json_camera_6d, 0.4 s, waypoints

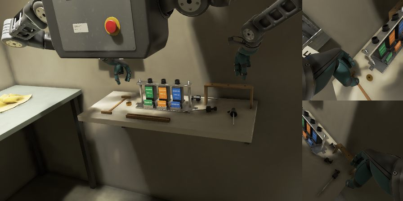R 366 -106 1063, 10 92 37, 6 -38 92, 52, tips 15 13 124, 24 80 125, 7 80 126, -10 40 66. L -146 -104 1364, 9 92 38, -68 33 -65, 42, tips 15 -18 124, 23 -75 125, 6 -75 125, -10 -40 66. Base. Camera 545, -10 -92 -38
{"right": {"position": [0.366, -0.106, 1.063], "rotation": [-0.993, 0.069, 0.098, 0.065, -0.379, 0.923], "gripper": 0.052, "thumb": [0.015, 0.013, 0.124], "index": [0.024, 0.080, 0.125], "middle": [0.007, 0.080, 0.126], "ring": [-0.010, 0.040, 0.066]}, "left": {"position": [-0.146, -0.104, 1.364], "rotation": [0.730, 0.197, -0.655, -0.678, 0.334, -0.655], "gripper": 0.042, "thumb": [0.015, -0.018, 0.124], "index": [0.023, -0.075, 0.125], "middle": [0.006, -0.075, 0.125], "ring": [-0.010, -0.040, 0.066]}, "base": [0.000, 0.000, 0.000]}

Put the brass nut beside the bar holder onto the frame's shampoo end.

{"right": {"position": [0.367, -0.106, 1.062], "rotation": [-0.993, 0.069, 0.097, 0.064, -0.380, 0.923], "gripper": 0.051, "thumb": [0.015, 0.014, 0.124], "index": [0.024, 0.081, 0.125], "middle": [0.007, 0.080, 0.126], "ring": [-0.010, 0.040, 0.066]}, "left": {"position": [-0.142, -0.028, 1.396], "rotation": [0.721, 0.202, -0.663, -0.687, 0.333, -0.646], "gripper": 0.042, "thumb": [0.015, -0.018, 0.124], "index": [0.023, -0.075, 0.126], "middle": [0.006, -0.075, 0.125], "ring": [-0.010, -0.040, 0.066]}, "base": [0.000, 0.000, 0.000]}
